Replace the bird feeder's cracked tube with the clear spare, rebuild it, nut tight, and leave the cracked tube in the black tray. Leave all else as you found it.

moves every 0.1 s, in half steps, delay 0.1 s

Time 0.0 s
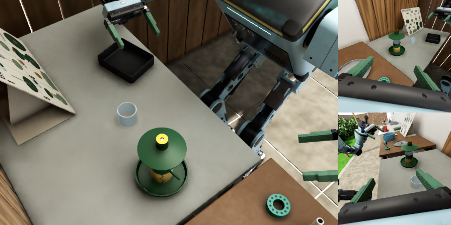C553 R483668441550539422418491443110e467700539 L578671348408537512522524595110e665708377

hold
R500494500e499490503 L500494500e511486502
R501478502e498472508 L501478502e527462503
R501460502e498452511 L501462502498500501500e534438503
R500452500e497444509 L500450500e533428502
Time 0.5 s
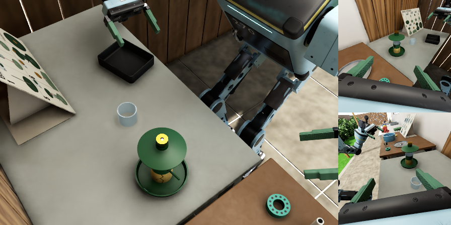C553 R483665441550539422418491443110e467697540 L579667348408537511522524595110e668704377

R500448500e496444505 L500446500e526428499
R500454500500500500500e499450506 L500454500e520438501
R499462498e500454507 L499462498e517444503
R497474499e504460509 L499474498e513454505
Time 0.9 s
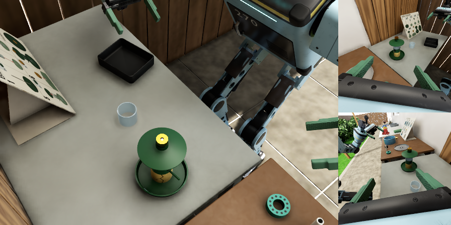C553 R483654441550539422418491443110e466685541 L579657348408537511521525594110e674689377

Re504476509 L498490501502500499500e510472508
R500500500 Le505488504
hold
hold
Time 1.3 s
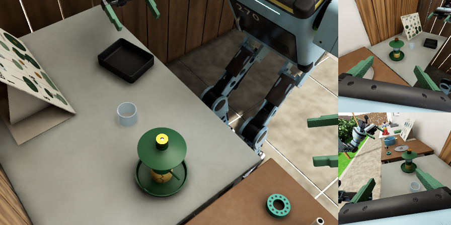C553 R483652441550539422418491443110e467680543 L578655348408537512522524595110e676682378

hold
R501508487 L493500500480508499500
R502520472501498497500 L484502501457518498500
R502540447 L468504503435530494500
R502554428499498496478 L457506505418538491500
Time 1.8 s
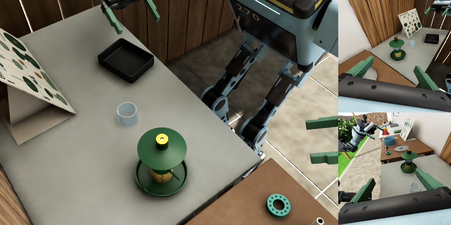C553 R483654438550539423418492443110e467681541 L577655348409539511528538588110e675681377

R502564416499498496500 L450506505412546488500
R504564414499498496500 L449508506413548487500e487428460
R504558424499498496500 L457506505424546489500e486434466
R503550434498498497500 L465506505437542490500e477456470
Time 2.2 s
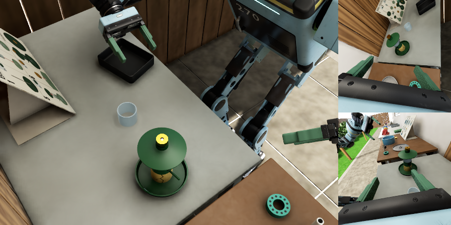C553 R483667421553537424419495441088e470688527 L566656350416553511553577536110e673668368

R503550434498498497500 L465506502440542491500e448500468
R502556426 L456506504433550488500e417528460
R502564416499498496500 L450508505428558487500e404526460
R505568412501498494500 L449506506425566486500
